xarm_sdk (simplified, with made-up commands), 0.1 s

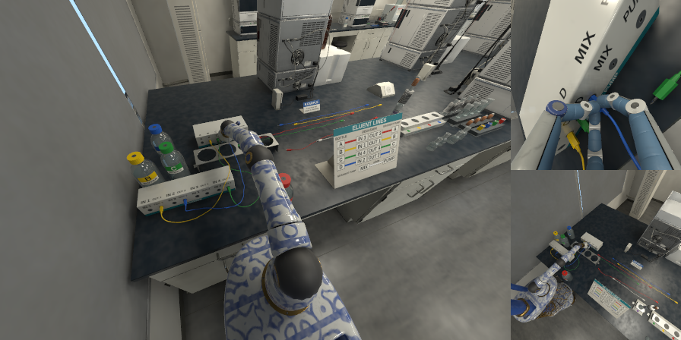R 879 -2 50, 68 -1 -74, -74 1 -68, 0, tips 0 -2 138, 10 4 143, -11 4 143. Base. Camera 12 124 718, 62 -23 -75, -35 -94 0
arm.set_servo_cartesian([878.6, -1.8, 49.7, -137.5, -0.1, -91.1])
arm.set_gripper_position(0)
arm.move_thumb(0.0, -1.7, 137.6)
arm.move_index(10.2, 3.8, 142.7)
arm.move_middle(-10.6, 3.9, 142.7)
base.move(0.0, 0.0, 0.0)

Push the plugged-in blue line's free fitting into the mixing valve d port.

arm.set_servo_cartesian([878.8, -1.7, 50.4, -137.2, -0.1, -91.2])
arm.move_thumb(0.0, -2.7, 138.6)
arm.move_index(-4.8, -3.2, 132.7)
arm.move_middle(4.4, -2.6, 132.7)
base.move(0.2, 0.0, 0.0)
